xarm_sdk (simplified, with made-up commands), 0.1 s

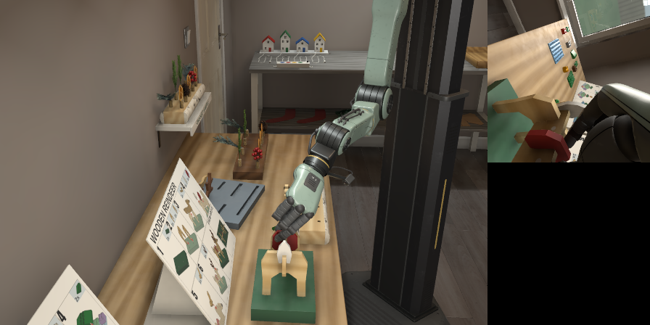R 659 248 178, 50 -33 -80, 62 78 6, 10, tips 19 36 148, 21 77 150, 9 53 83, -13 50 74. Base. Camera 1293 1110 834, -48 -78 -41, -85 53 -2
arm.set_servo_cartesian([659.1, 248.1, 178.1, 175.7, 36.4, 139.3])
arm.set_gripper_position(73)
arm.move_thumb(18.7, 35.8, 148.5)
arm.move_index(20.6, 76.8, 150.3)
arm.move_middle(8.5, 52.8, 82.6)
arm.move_ring(-13.4, 50.1, 73.7)
base.move(0.0, 0.0, 0.0)

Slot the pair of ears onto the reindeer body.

arm.set_servo_cartesian([658.8, 248.5, 179.2, 175.7, 36.4, 139.3])
arm.set_gripper_position(75)
arm.move_thumb(18.9, 35.3, 148.5)
arm.move_index(20.4, 76.6, 150.3)
arm.move_middle(7.5, 53.3, 86.5)
arm.move_ring(-13.4, 49.1, 79.2)
base.move(0.1, 0.0, 0.0)
